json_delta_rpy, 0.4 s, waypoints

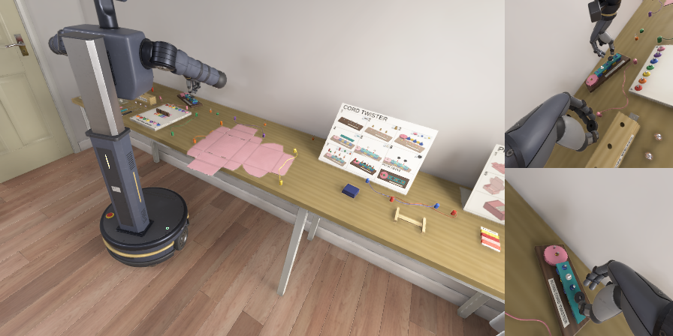R 584 -123 84, 0 0 -100, 99 -11 0, 29, tips 15 25 124, 23 69 125, 6 69 125, -10 40 66, -21 39 60. L 520 170 133, 1 0 -100, -70 71 -1, 19, tips 15 -30 125, 24 -63 125, 6 -64 126, -9 -41 62, -21 -39 57. Base. Camera -1022 -819 723, 80 12 -59, 20 -98 8

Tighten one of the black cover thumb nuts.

{"right": {"position": {"x": -4.2, "y": 0.5, "z": -23.5}, "rotation": {"roll": -0.1, "pitch": 0.0, "yaw": 3.1}, "grip": 0.32, "thumb": {"thumb_x": 0.0, "thumb_y": -1.6, "thumb_z": 0.1}, "index": {"index_x": 0.1, "index_y": 0.8, "index_z": -0.1}, "middle": {"middle_x": 0.0, "middle_y": 0.1, "middle_z": -0.2}, "ring": {"ring_x": 0.0, "ring_y": 0.1, "ring_z": 0.4}, "little": {"little_x": 0.3, "little_y": 0.1, "little_z": 0.4}}, "left": {"position": {"x": 0.0, "y": 0.0, "z": 0.1}, "grip": 0.04, "thumb": {"thumb_x": -0.3, "thumb_y": -3.4, "thumb_z": -1.4}, "index": {"index_x": -0.4, "index_y": 1.6, "index_z": -1.0}, "middle": {"middle_x": 0.0, "middle_y": 1.5, "middle_z": -0.5}, "ring": {"ring_x": 0.0, "ring_y": -0.1, "ring_z": -0.1}, "little": {"little_x": 0.1, "little_y": 0.0, "little_z": -0.1}}}
